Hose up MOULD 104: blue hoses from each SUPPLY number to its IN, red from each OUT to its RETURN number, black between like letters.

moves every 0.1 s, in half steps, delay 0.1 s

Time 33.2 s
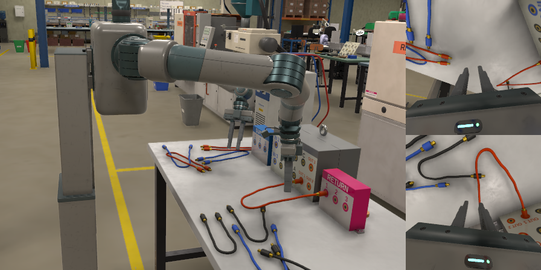C516 R570649587498600502543499590032e550538517 L536643689484588456594500465029e477554758

R350530451522574538500 L496498501
R351528454525574535500e435536383
R350526456528574531500
R350524458532574526500
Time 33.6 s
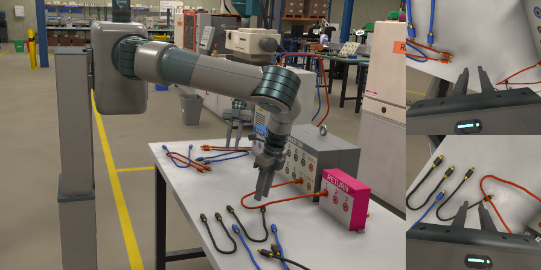C516 R548654580484597519574499567032e540544497 L536643689484588456594500466029e476554758

R355524461533572522500
R365522462532568518500
R392518470527554514500
R421512479521538508500
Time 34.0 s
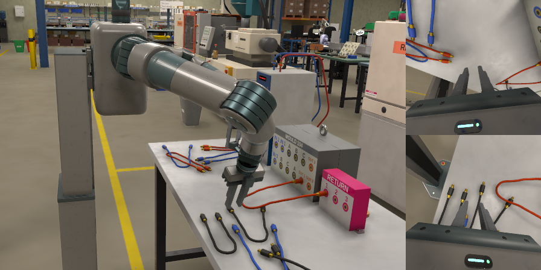C516 R525658574486590542595499532032e520550476 L536643689484588456594500465029e476554758

R455506491512520503500
R478502496506510502500
hold
hold
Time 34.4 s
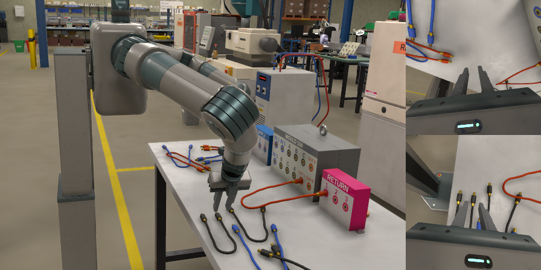C516 R519659572489587549598500522032e513551471 L536643689484588456594500465029e477554758

R498498501
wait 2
R494510515500498500500e522508519
R491524529
R489544538
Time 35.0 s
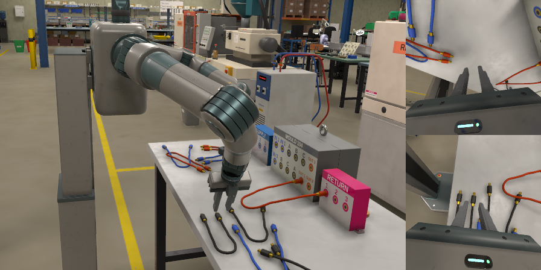C516 R519661574489587549597500523032e516553473 L536643689484588456594500465029e477554758

R489556538500498500500
R490556526
R494544513
R497526503
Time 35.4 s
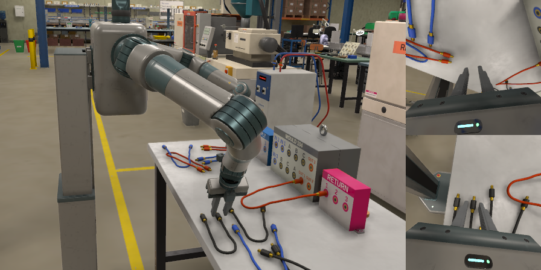C516 R518669579488587548597500524032e520560479 L536643689484588456594500465029e477554758

hold
hold
hold
R498498501500500500468
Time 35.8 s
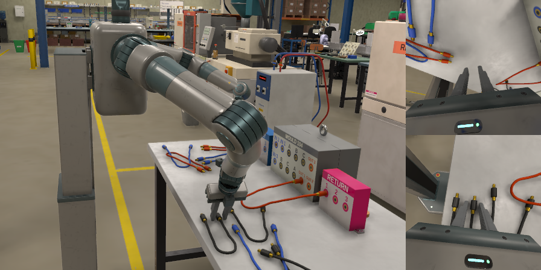C516 R518672579488587549597500524032e520561480 L536643689484588456594500465029e477554758

hold
hold
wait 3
R498486501
R499472504498500499500
